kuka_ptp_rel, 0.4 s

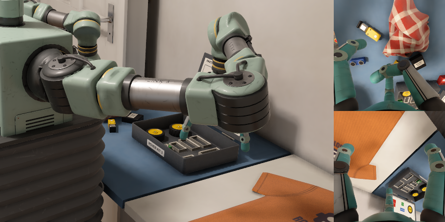R joints 109 72 -92 125 -119 124 101, 359 -351 981, 0 0 -100, 0 100 0, 142, tips 0 -82 147, 71 41 147, -71 41 147. L joints 88 54 -91 128 -140 116 63, 418 266 873, 13 13 -98, 88 45 18, 62, tips 0 -28 103, 51 -29 146, -26 -15 147. Torso joints 295. Base. Camera -532 -1134 1494, 63 68 -37, 75 -66 6

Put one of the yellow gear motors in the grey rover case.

R: PTP_REL {A1 -0.04, A2 -0.06, A3 -0.03, A4 -0.11, A5 -0.01, A6 -0.03, A7 -0.03}
L: PTP_REL {A1 -2.34, A2 1.62, A3 -0.69, A4 0.24, A5 -1.78, A6 -2.27, A7 0.04}
L: GRIP(62.0)
